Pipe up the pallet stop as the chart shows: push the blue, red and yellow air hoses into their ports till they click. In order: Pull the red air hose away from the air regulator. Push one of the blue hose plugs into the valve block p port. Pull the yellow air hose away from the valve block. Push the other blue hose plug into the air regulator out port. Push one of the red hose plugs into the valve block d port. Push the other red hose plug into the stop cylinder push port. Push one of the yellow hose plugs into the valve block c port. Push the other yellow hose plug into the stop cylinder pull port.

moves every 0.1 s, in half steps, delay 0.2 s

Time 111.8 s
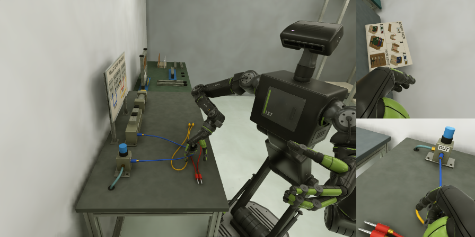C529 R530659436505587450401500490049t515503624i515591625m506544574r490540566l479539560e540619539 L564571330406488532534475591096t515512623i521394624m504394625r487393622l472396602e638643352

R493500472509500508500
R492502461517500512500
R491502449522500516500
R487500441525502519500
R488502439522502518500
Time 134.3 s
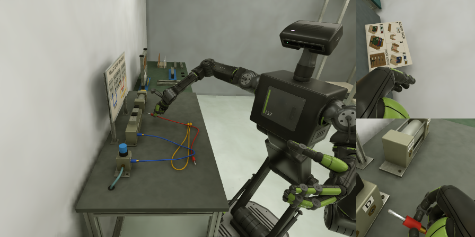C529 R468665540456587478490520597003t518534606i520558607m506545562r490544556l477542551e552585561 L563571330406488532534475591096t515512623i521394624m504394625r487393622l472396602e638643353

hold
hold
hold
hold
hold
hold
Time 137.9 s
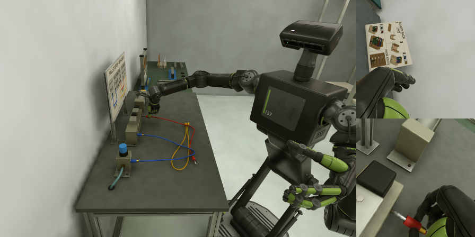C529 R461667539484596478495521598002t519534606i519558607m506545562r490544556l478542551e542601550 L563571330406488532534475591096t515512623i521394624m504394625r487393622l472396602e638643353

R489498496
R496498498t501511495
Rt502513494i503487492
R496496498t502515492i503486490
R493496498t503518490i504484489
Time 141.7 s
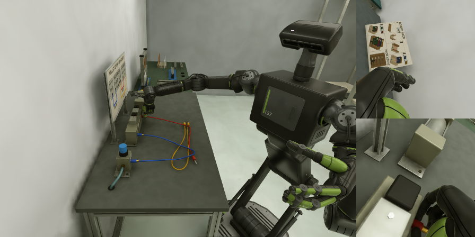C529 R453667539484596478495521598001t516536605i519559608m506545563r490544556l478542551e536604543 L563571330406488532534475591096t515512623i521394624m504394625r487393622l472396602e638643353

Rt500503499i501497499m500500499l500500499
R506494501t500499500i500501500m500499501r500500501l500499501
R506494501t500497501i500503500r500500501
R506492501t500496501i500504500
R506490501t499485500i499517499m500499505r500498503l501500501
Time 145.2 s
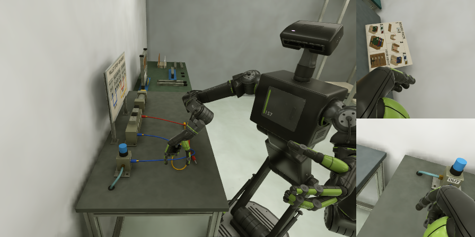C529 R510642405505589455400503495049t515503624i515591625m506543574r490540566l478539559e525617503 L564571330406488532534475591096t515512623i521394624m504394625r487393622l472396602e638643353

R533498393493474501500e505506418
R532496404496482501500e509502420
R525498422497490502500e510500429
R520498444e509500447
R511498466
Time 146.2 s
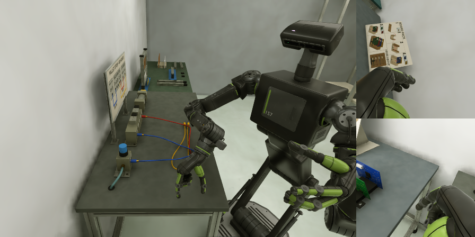C529 R520641372513587452404500473049t515503624i515591625m506543574r490540566l478539559e528618477 L564571330406488532534475591096t515512623i521394624m504394625r487393622l472396602e638643353

hold
R501498504
R501500507
hold
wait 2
B499498500
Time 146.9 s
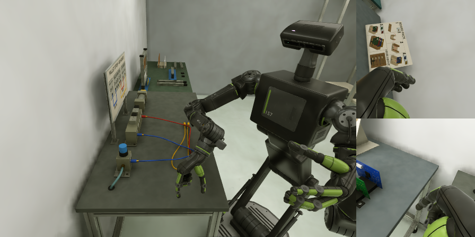C529 R521642373513587452404500473049t515503624i515591625m506543574r490540566l478539559e528618478 L564571330406488532534475591096t515512623i521394624m504394625r487393622l472396602e638643353

B495492500
R501496504 B489484500
B482475500
B477467500
B472460500
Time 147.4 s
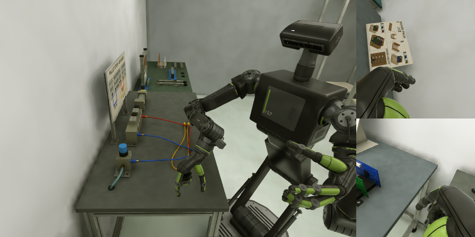C529 R521642377513587452404500473049t515503624i515591625m506543574r490540566l478539559e528618486 L564572334406488532534474590096t515512623i521394624m504394625r487393622l472396602e638643360

B468455500
B465450500
B464447500
B462446500
B462445500
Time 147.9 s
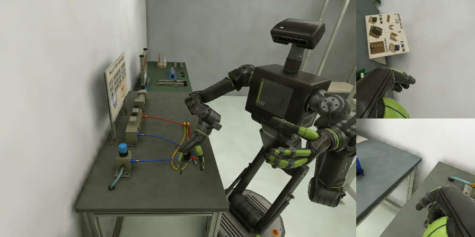C529 R523641408513587452404500473049t515503624i515591625m506543574r490540566l478539559e530618516 L566571365406488532534475591096t515512623i521394624m504394625r487393622l472396602e640643391

B462446500
B464448500
B467452500
B470457500
B474463500
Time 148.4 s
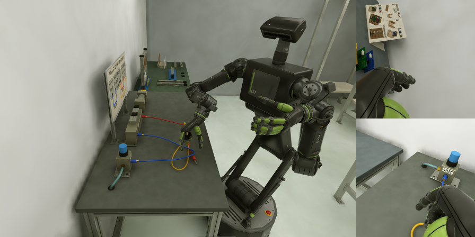C529 R525641444513587452404500473049t515503624i515591625m506543574r490540566l478539559e532618551 L568571401406488532534475591096t515512623i521394624m504394625r487393622l472396602e642643426

B479470500
B485478500
R502500496500500500500 B491486500
hold
hold
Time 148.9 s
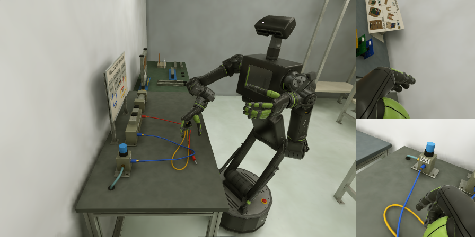C529 R526641464513587452404500473049t515503624i515591625m506543574r490540566l478539559e533618569 L569571422406488532534475591096t515512623i521394624m504394625r487393622l472396602e643643444

hold
hold
hold
hold
hold
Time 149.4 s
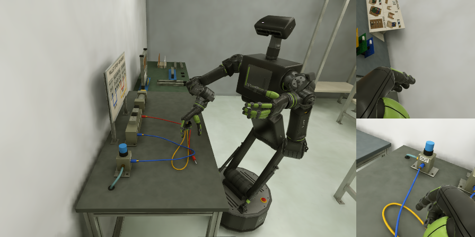C529 R526642463513587452404500473049t515503624i515591625m506543574r490540566l478539559e533618569 L569572420406488532534475590096t515512623i521394624m504394625r487393622l472396602e643643444

hold
R501498502
hold
R500500503
R500508503
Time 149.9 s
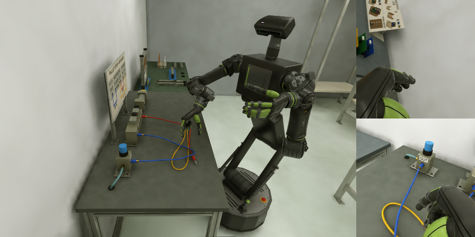C529 R526642464513587452404500473049t515503624i515591625m506543574r490540566l478539559e533618569 L569571421406488532534475591096t515512623i521394624m504394625r487393622l472396602e643643444

R501520502
R501538502
R500552500
R500560500
R500556500
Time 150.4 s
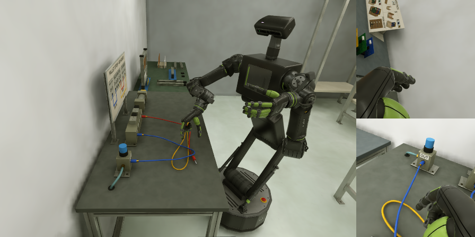C529 R526648464513587452404500473049t515503624i515591625m506543574r490540566l478539559e535622570 L569571421406488532534475591096t515512623i521394624m504394625r487393622l472396602e643643444

R500544503
R501528502e504506502
hold
R500500503
hold
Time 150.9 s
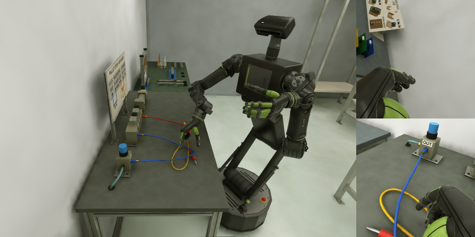C529 R525660463513587452404500474049t515503624i515591625m506543574r490540566l478539559e537626571 L569571421406488532534475591096t515512623i521394624m504394625r487393622l472396602e643643444

hold
R508498497503500500500
R514498489507500499500
R521496481514498499500
R528496473524498499500
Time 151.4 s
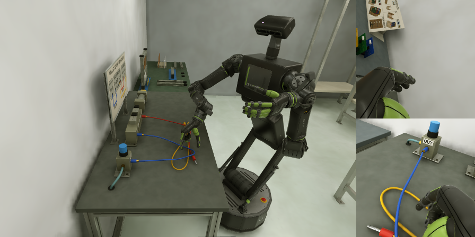C529 R527660462513588454404501474049t515503624i515591625m506543574r490540566l478539559e537626568 L569571421406488532534475591096t515512623i521394624m504394625r487393622l472396602e643643444

R536498465532500498500
R539500462532500498500
R535512470522500498500
R525528483510500500500
R518532496e513508487
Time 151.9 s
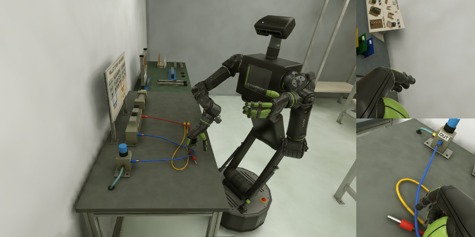C529 R536662454515596476404509474049t515503624i515591625m506543574r490540566l478539559e543621549 L569572421406488532534475591096t515512623i521394624m504394625r487393622l472396602e643643444

R516526505e506508498
R521514511
R529504515
R535498516
R535498516
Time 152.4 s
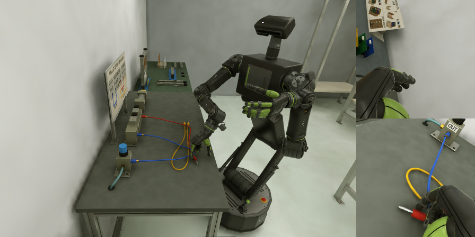C529 R542668454515596477404509474049t515503624i515591625m506543574r490540566l478539559e545623549 L569571421406488532534475591096t515512623i521394624m504394625r487393622l472396602e643643444

R532498515
R527498515
R519498511
R511498507i500499500
R504492505
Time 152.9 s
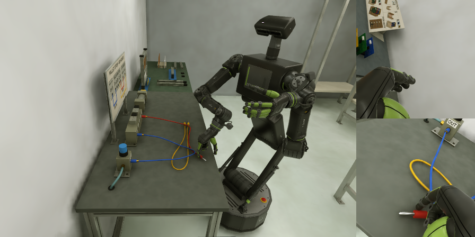C529 R549668458515596477404509474049t515503624i515591625m506543574r490540566l478539559e546626551 L569571421406488532534475591096t515512623i521394624m504394625r487393622l472396602e643643444

R497484502498498501500
R490480500497490502500
R486480501497482502500
R482484504494474502500
R482490504492468503500e473486534
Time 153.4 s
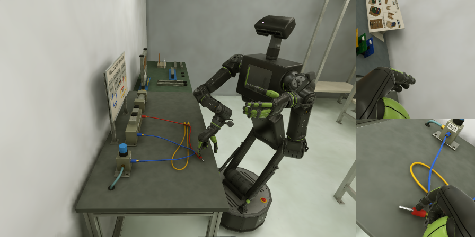C529 R548665458515596477406507467049t515503624i515591625m506543574r490540566l478539559e544625552 L569571421406488532534475591096t515512623i521394624m504394625r487393622l472396602e643643444

R482494504491468505500
R485496504492472503500
R488500504494482502500
R490500503497490502500
R495500504498494501500
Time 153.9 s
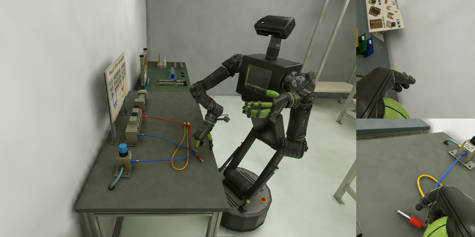C529 R543664458518595475417501444049t515503624i515591625m506543574r490540566l478539559e538622560 L569571421406488532534475591096t515512623i521394624m504394625r487393622l472396602e643643444

hold
hold
hold
R503498500502504499500
R505500496503506498500
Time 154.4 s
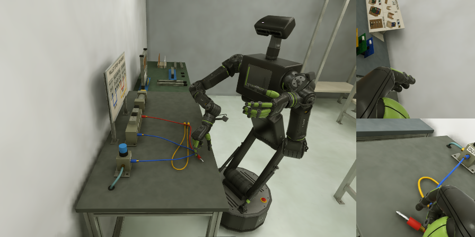C529 R543664458518595475419500442049t515503624i515591625m506543574r490540566l478539559e538622561 L569571421406488532534475591096t515512623i521394624m504394625r487393622l472396602e643643444

R506504495505512496500
R508508494508518497500
R506516498509524495500
R507520502509524495500
R517514512506516498500
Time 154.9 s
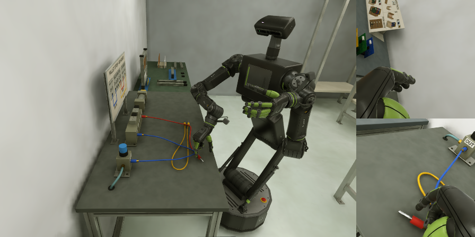C529 R544667456518596478411506454049t515503624i515591625m506543574r490540566l478539559e541623555 L569571421406488532534475591096t515512623i521394624m504394625r487393622l472396602e643643444

R528504516
R533500520
R532498521e499502506
R526498518
R521498514
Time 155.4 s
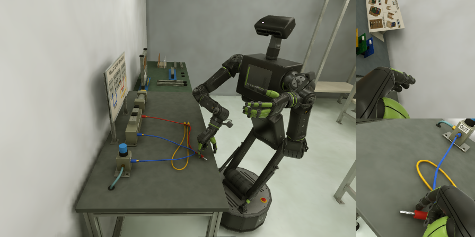C529 R551669460518596479409509460049t515503624i515591625m506543574r490540566l478539559e543626555 L569571421406488532534475591096t515512623i521394624m504394625r487393622l472396602e643643444

R517498512
R512498509
hold
R502498503
R501492502
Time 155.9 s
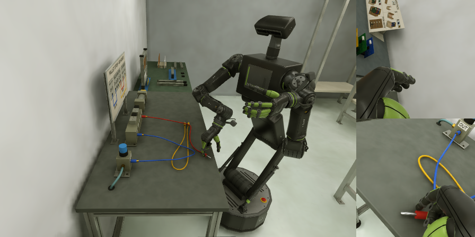C529 R554669462518596479409509461049t515503624i515591625m506543574r490540566l478539559e543627556 L569571421406488532534475591096t515512623i521394624m504394625r487393622l472396602e643643444

R498486501
R492480499
R484478499500496500500
R474480500495488504500
R469486499492482506500
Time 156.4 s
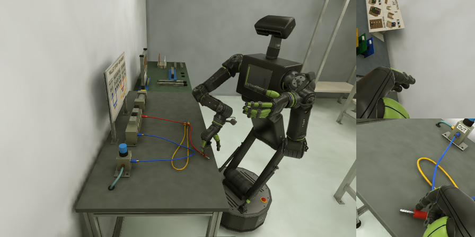C529 R553666462518596480409509459049t515503624i515591625m506543574r490540566l478539559e542625556 L569571421406488532534475591096t515512623i521394624m504394625r487393622l472396602e643643444

R468494502492480506500
R474500502492482506500
R481502502494488505500
R488500501
R494498502
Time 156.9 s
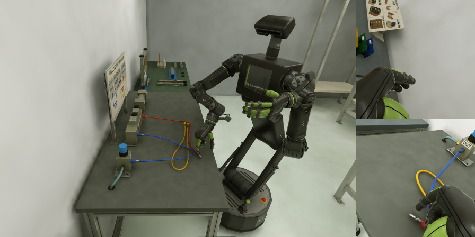C529 R545665461516596476416500445049t515503624i515591625m506543574r490540566l478539559e538624562 L569571421406488532534475591096t515512623i521394624m504394625r487393622l472396602e643643444

hold
R500498503
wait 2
R499498506
R499498508502502499500
R497496512505510496500
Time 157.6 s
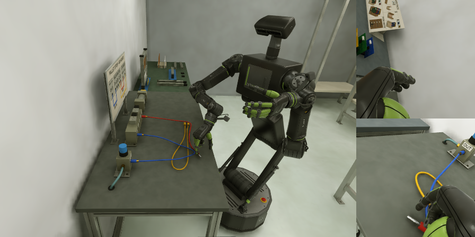C529 R544665462516596476416500445049t515503624i515591625m506543574r490540566l478539559e538623563 L569571421406488532534475591096t515512623i521394624m504394625r487393622l472396602e643643444

R497496515506516495500
R497498515506516495500e498496494
R498504514506514495500e499496496
R499512511
R499518508
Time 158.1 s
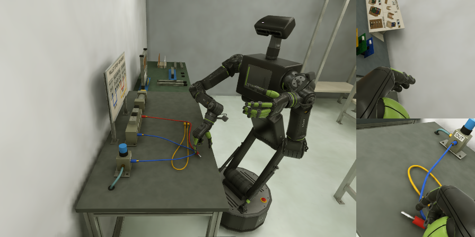C529 R543665465518596479411507456049t515503624i515591625m506543574r490540566l478539559e538623562 L569571421406488532534475591096t515512623i521394624m504394625r487393622l472396602e643643444

R493518511
R489512511
R491506517
R496502521i499501500
R506500524500496500500
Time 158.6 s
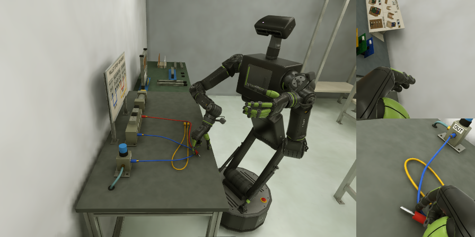C529 R541669467517596479410507456048t515503624i516590626m506543574r490540566l478539559e538625564 L569571421406488532534475591096t515512623i521394624m504394625r487393622l472396602e643643444

R514500522502492499500
R519500521502488499500i499500500
R522500518502486499500i499498500
R521498517499486498500i500499500
R521498517499486498500
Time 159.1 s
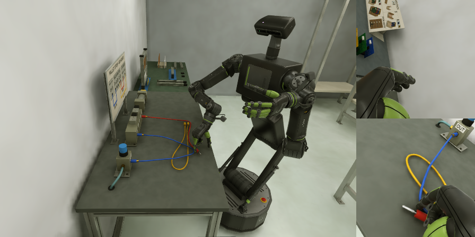C529 R545669472519596481414507449049t515503624i514592625m506543574r490540566l478539559e537625569 L569571421406488532534475591096t515512623i521394624m504394625r487393622l472396602e643643444

R518498516500486500500
R513498513500488500500
R510498510500492500500e493492508
R508498507500496500500
hold
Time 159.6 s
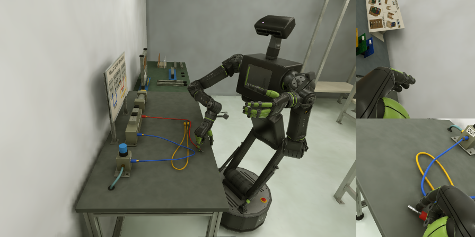C529 R549669475521596483421507440049t515503624i515591625m506543574r490540566l478539559e536625573 L569571421406488532534475591096t515512623i521394624m504394625r487393622l472396602e643643444

hold
hold
hold
R501492504
R501482504
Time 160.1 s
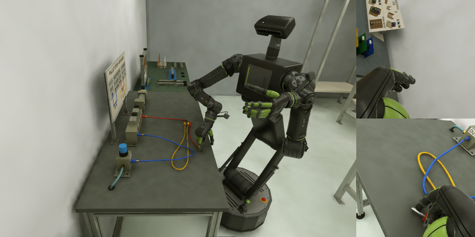C529 R549669476521596483421507439049t515503624i515591625m506543574r490540566l478539559e535624573 L569571421406488532534475591096t515512623i521394624m504394625r487393622l472396602e643643444

R496472508
R484470512497502500500
R466480519496510501500
R454492523492516503500
R454498523490516503500
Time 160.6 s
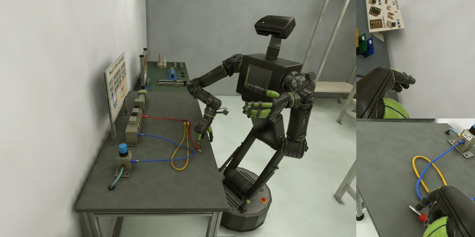C529 R545664478520596481419506442049t515503624i515591625m506543574r490540566l478539559e534622576 L569571421406488532534475591096t515512623i521394624m504394625r487393622l472396602e643643444

R460500521491514505500
R473500514494508502500
R482500509497504500500
hold
hold
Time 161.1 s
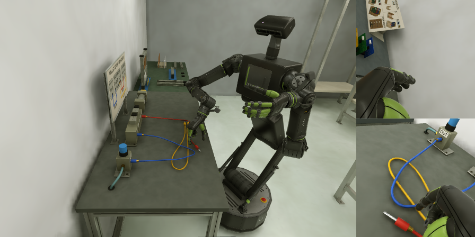C529 R536664481516595473413501450049t515503624i515591625m506543574r490540566l478539559e533623583 L569571421406488532534475591096t515512623i521394624m504394625r487393622l472396602e643643444

hold
R507498499501502502500
R512496496503506500500
R518498491507512499500
R520502487510514500500e506500455
